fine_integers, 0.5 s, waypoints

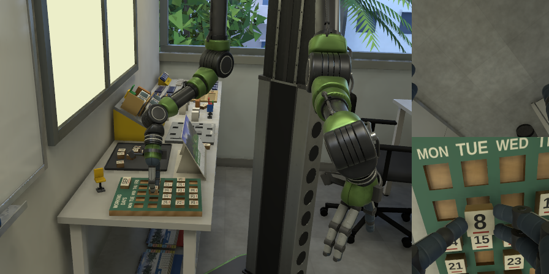R 424 -141 71, 0 -1 -100, -65 -76 1, 25, tips 0 -21 144, 12 21 146, -12 20 147. L 442 594 234, 0 0 -100, -100 0 0, 126, tips 0 75 145, 12 -74 147, -12 -74 147. Base. Camera 1198 956 720, -64 -69 -33, -74 67 3
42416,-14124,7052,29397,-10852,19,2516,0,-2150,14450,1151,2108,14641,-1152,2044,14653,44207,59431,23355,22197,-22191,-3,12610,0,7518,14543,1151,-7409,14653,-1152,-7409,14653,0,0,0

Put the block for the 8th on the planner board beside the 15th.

42584,-13997,6045,29549,-10570,5,1032,0,-1250,14249,1152,1209,14341,-1151,1165,14438,44176,59400,23382,22197,-22191,-16,12610,0,7519,14542,1152,-7410,14652,-1152,-7410,14652,0,-2,2
